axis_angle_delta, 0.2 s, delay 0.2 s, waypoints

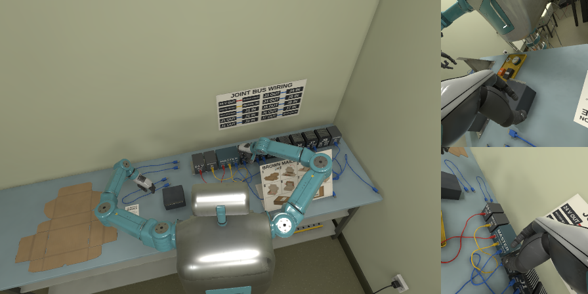R 513 -156 264, 3 1 -100, 79 61 3, 14, tips 15 26 125, 15 68 126, 6 43 74. L 431 395 148, 3 -1 -100, 35 94 0, 15, tips 15 -26 124, 15 -68 125, 6 -43 74. Base. Camera -391 -13 1492, 63 -1 -78, -8 -100 -5

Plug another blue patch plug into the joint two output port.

right position: -0.1 0.4 0.1; rotation: -0.98 -0.15 0.09 0.2; gripper: 1.4; thumb: 0.0 0.0 0.0; index: 0.0 0.0 -0.1; middle: 0.0 0.0 0.0
left position: 0.0 0.3 -0.1; rotation: -0.74 0.67 0.10 0.4; gripper: 1.6; thumb: 0.0 0.1 0.0; index: 0.0 0.1 0.0; middle: 0.0 0.0 -0.1
base: -1.4 7.3 -10.2
